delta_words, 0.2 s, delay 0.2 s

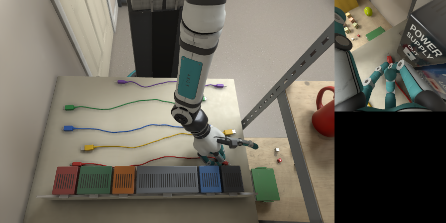R 228 735 174, 57 72 -40, -81 56 -15, 88, tips 0 -119 127, -10 4 128, 9 14 149, 13 -17 93, -10 -2 146. Base. Camera 756, 5 90 43, 100 -6 0

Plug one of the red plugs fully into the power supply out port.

R left 4 up 1 away 42 tipaway 0 close 15t500500500i500499500m490491493r500500500l512510491 B500500500
